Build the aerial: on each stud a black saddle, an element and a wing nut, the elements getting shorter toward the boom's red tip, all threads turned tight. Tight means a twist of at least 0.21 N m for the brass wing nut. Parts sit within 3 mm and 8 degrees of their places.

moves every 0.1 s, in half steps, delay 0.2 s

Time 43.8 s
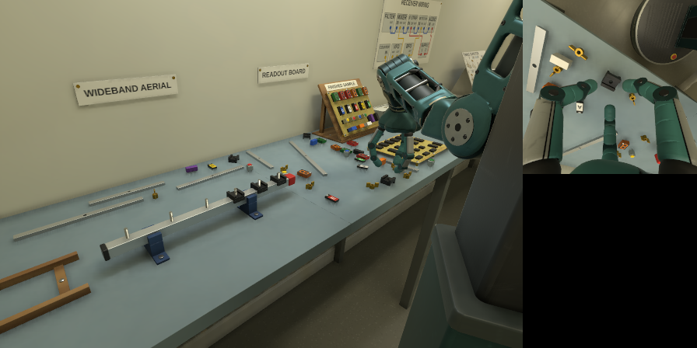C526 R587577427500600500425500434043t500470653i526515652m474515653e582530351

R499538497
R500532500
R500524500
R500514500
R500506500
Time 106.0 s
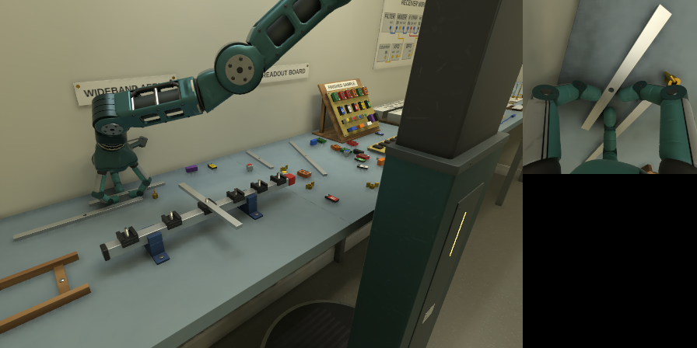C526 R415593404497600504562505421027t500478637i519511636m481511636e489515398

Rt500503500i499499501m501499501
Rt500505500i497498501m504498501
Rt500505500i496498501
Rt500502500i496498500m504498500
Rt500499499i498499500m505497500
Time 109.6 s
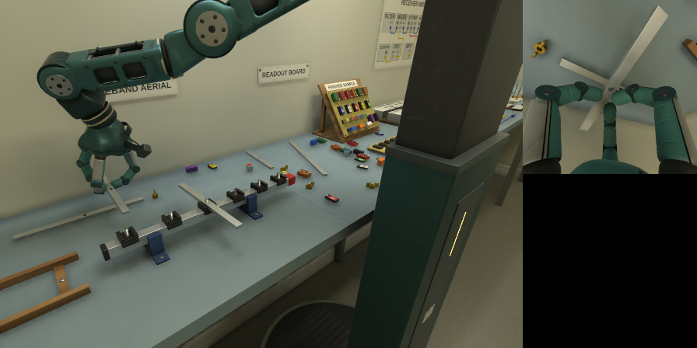C526 R415576385476597493425477437013t500480637i510506634m490506634e478499392

R509494486478570505500
R509494485478570505500
R514492484477570502500
R518490484474570499500
R526490486474568495500
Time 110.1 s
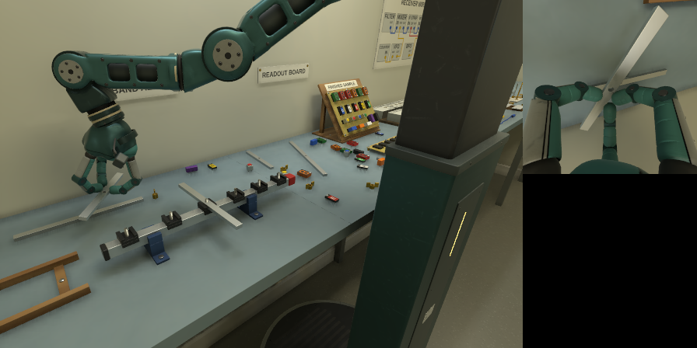C526 R417575382466594494406466492013t500480637i510506634m490506634e485510396

R535488486474568490500
R546486486474568486500
R556484488475566482500
R565484493476566480500
R572484496477568478500
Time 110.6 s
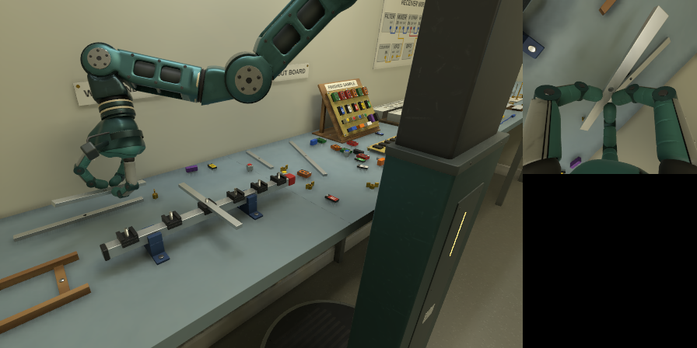C526 R425572377468595495423477560013t500480637i510506634m490506634e495521400

R580484499480570477500
R584486504483568479500
R587490507486570483500
R590494511491572482500
R595498513495572482500
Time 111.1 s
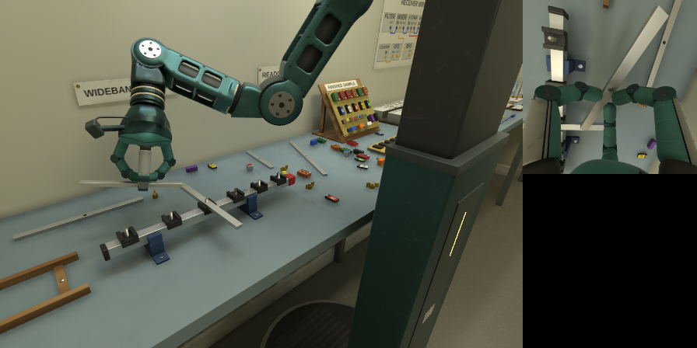C526 R444568376481598492471502596013t500480637i510506634m490506634e512533404

R600500513501572483500
R603504515508572482500
R604506513516572481500
R602508514517570482500
R589514513516562485500
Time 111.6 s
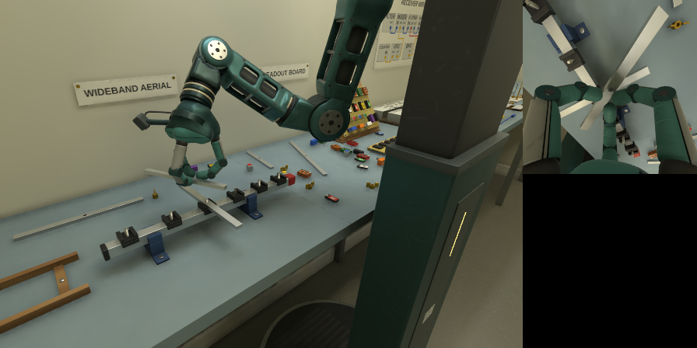C526 R470568380493600499535504594013t500480637i510506634m490506634e537542406

R570520510514548489500
R543524507510528493500
R522522504504514495500
R508514502501506498500
hold
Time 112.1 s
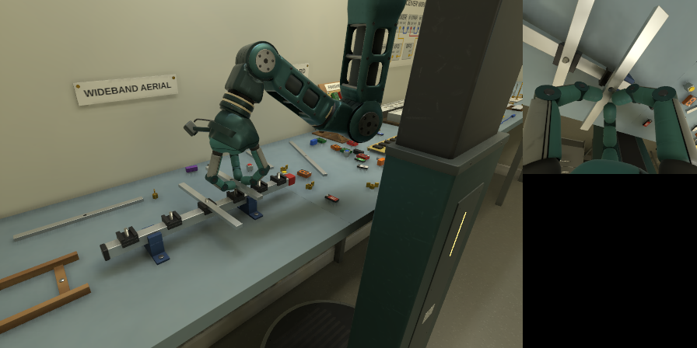C526 R490572383506599511574488567013t500480637i510506634m490506634e554543409

hold
hold
R500500500501500498500
R498502499502502496500
R498506499
R500508500
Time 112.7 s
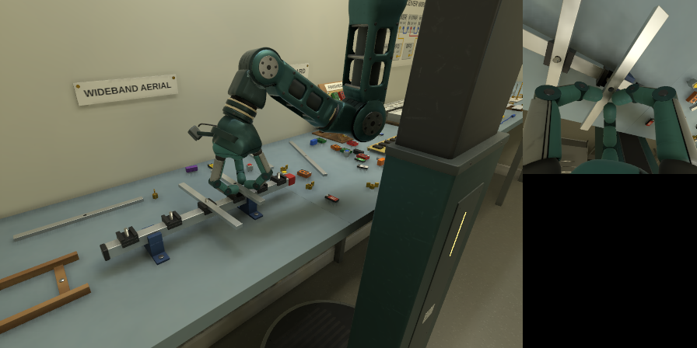C526 R491573383508599512575486564013t500480637i510506634m490506634e555543410

R502508501
R500506500
hold
hold
hold
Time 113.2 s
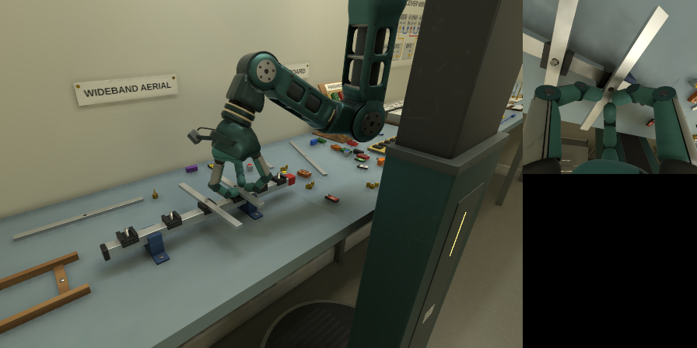C526 R491575383509599512576485564013t500480637i510506634m490506634e555543410

R500500500492500494500
R499502502485500489500
R499504502489502490500
R500504500
R500504500500498500500
R500502500499494502500
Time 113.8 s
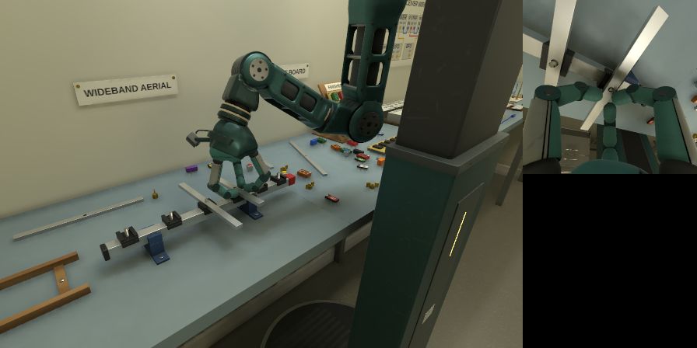C526 R491576383514599506575486564013t500480637i510506634m490506634e554543409

R500502500
R500504500500502500500t500510493m506496494
Rt500507495i497498497m503498497
R500502500t500501498i504502500m496502500
Rt500497500i509505502m491505502
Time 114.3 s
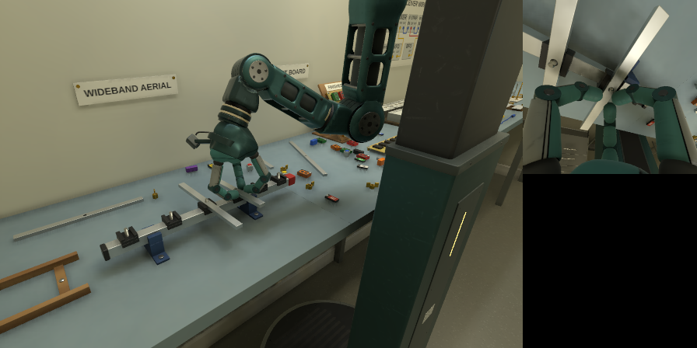C526 R491576383514599505574486566012t500480637i510506634m490506634e554543409

Rt500496501i510506503m490506503
Ri507504502m492505502
Rt500497502i503502501m497502501
hold
Rt500498502
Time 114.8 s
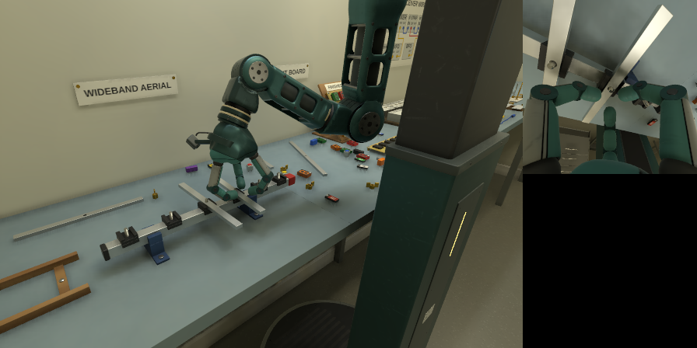C526 R491577383514599505575486565027t500478635i519511636m481511636e554543409

hold
hold
R500488500
R500474500t500497502
R495458497t500499500
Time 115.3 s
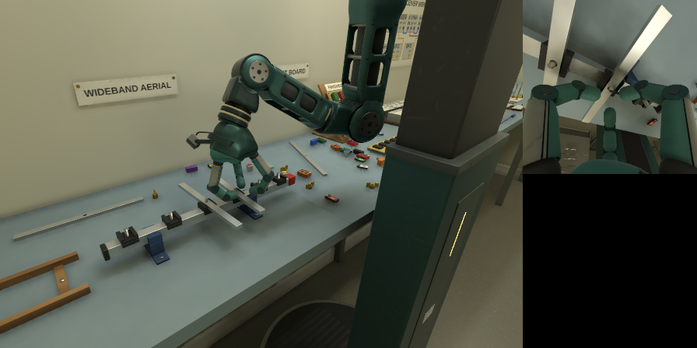C526 R491576383514599505575486565030t500477636i520512637m479512637e554543409

R491448496t500501499
R485434493498500504500
R484428492495500511500
R485434493493500519500
R489450495493500521500
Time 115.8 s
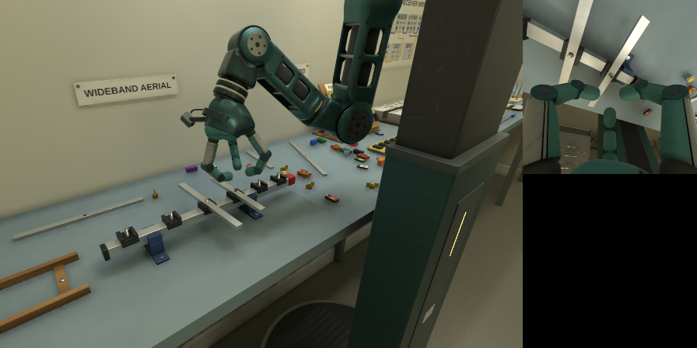C526 R489563382512599504575488565031t500476637i520512637m479512637e547543407

R495472497495500515500
R498490499497500505500
hold
hold
hold
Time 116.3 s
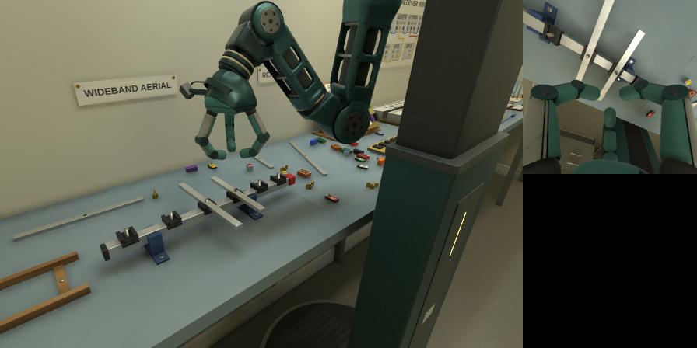C526 R487554381500600500576500565031t500476637i520512637m479512637e545543407

hold
B499500502
B495500508
B488500518
R501500498 B481500530
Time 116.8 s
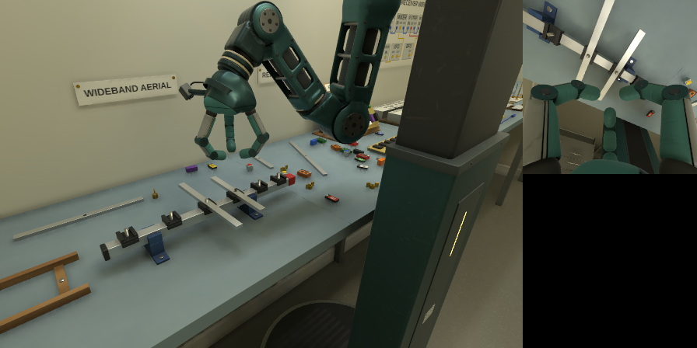C526 R487554381500600500576500566031t500476637i520512637m479512637e545543407

B476499539
B471499548
B465498556
R503500499 B460498563
B456497569
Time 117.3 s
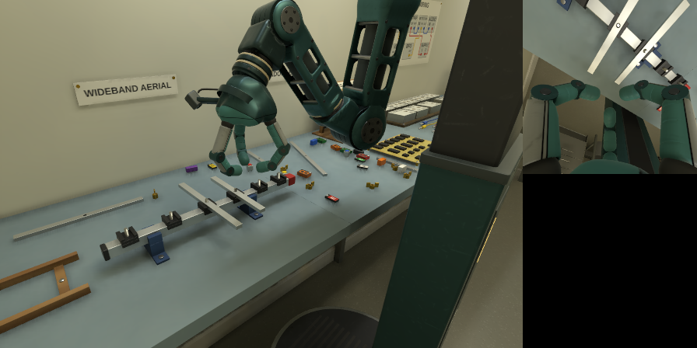C526 R497554362500600500567500575031t500476637i520512637m479512637e551543397

B454497574
B450496579
B448496581
B447496582
B447496584
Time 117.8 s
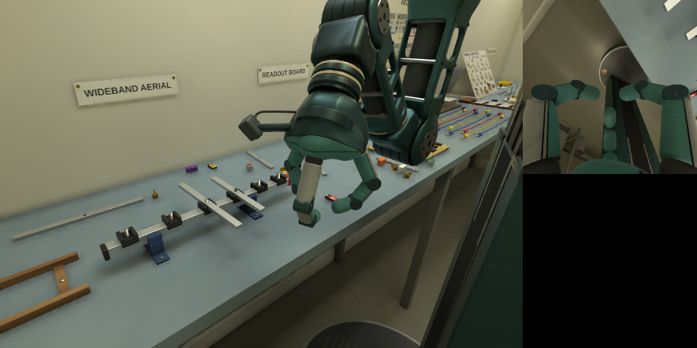C526 R525555329500600500544500590031t500476637i520512637m479512637e567543378

B447496584
B449496582
B451496578
B452496575
B456496568
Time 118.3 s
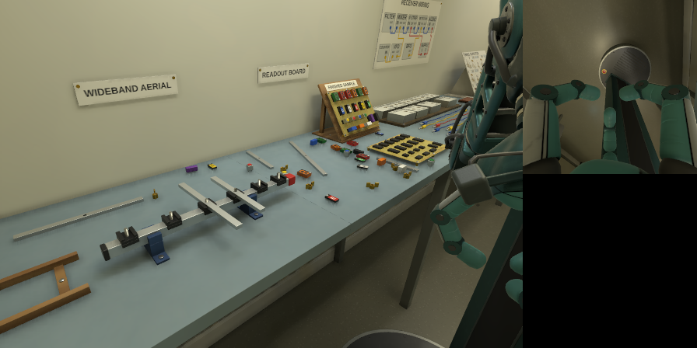C526 R566555302500600500516500599031t500476637i520512637m479512637e592543361

B460497562
B465497554
B469498546
B475498538
R496500500 B481499529
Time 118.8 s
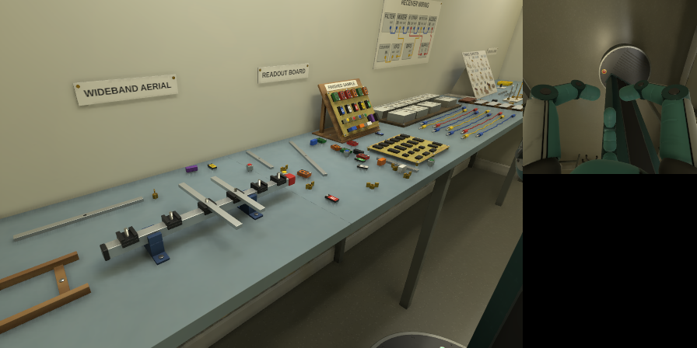C526 R601554291500600500494500600031t500476637i520512637m479512637e615543353

B487499520
B494499511
B501499502
R496500500 B511499493
B521499484
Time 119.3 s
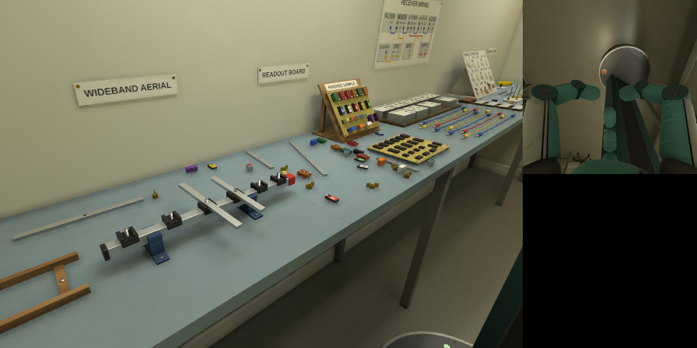C526 R616554289500600500484500599031t500476637i520512637m479512637e625543352

B532498476
R493502501 B541498469
B549498462
R495500502 B557498455
B563497446
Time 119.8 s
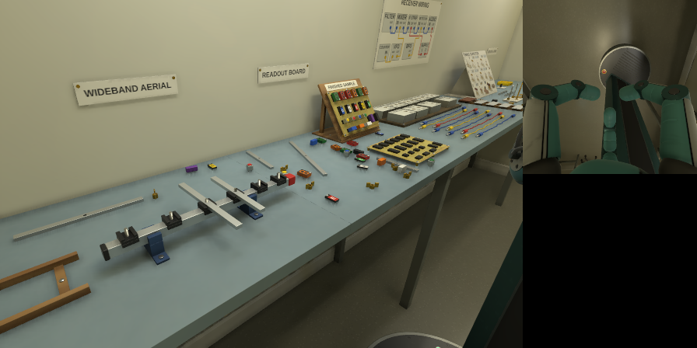C526 R598554290500600500493500600031t500476637i520512637m479512637e612543353

B567496440
B569496437
B571496438
R499500502 B571496438
B569496438
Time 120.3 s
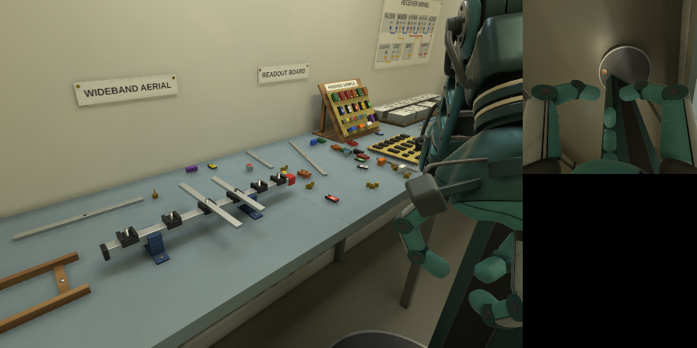C526 R551554301500600500513500599031t500476637i520512637m479512637e578543359

B564496442
B559497447
B552498454
B544498462
B536499469
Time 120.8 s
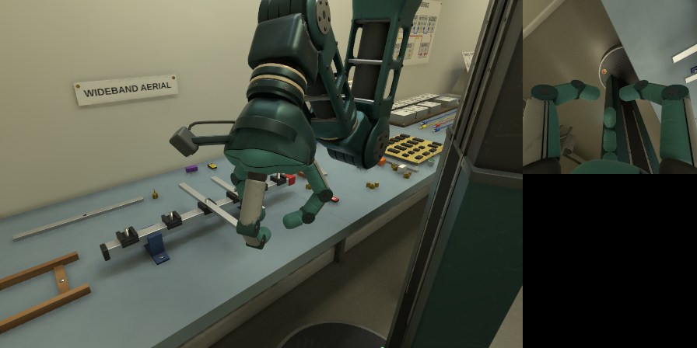C526 R501555325500600500537500593031t500476637i520512637m479512637e544543373

B526499479
B515500488
R506498496
hold
hold
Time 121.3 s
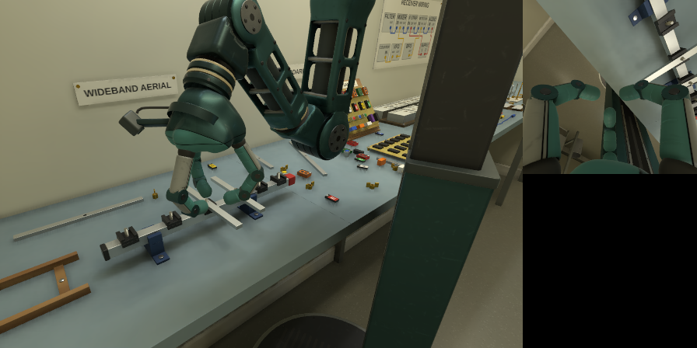C526 R484555337501600500545500589031t500476637i520512637m479512637e529543383

hold
hold
hold
hold
hold
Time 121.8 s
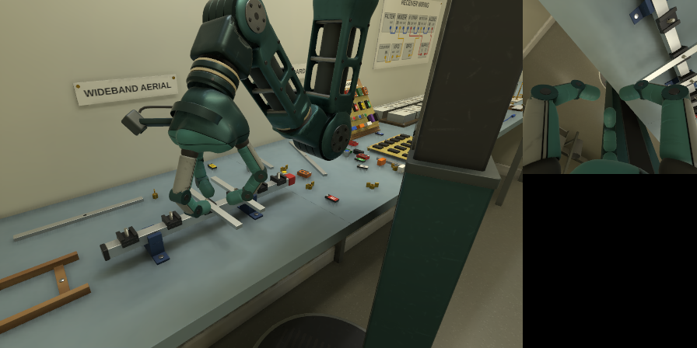C526 R485554337500600500545500590031t500476637i520512637m479512637e529543383

hold
hold
R485504508
R469510519
R451518530500498500500
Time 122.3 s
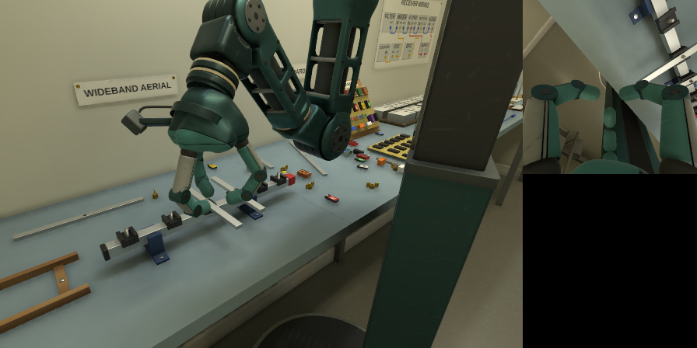C526 R485554337500600500545500589031t500476637i520512637m479512637e529543383

R437524537
R422528545500496500500
R412530552
R407532554499496502500
R407532554
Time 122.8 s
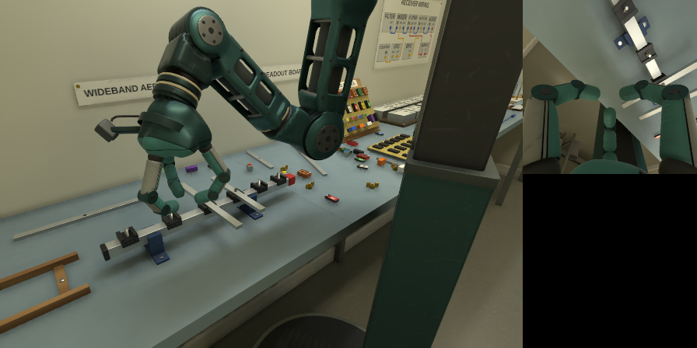C526 R470560346501600500543500590031t500476637i520512637m479512637e526542383

R409532555501498503500
R409532555502496501500
R409532553
R409532553
R409532555501496503500
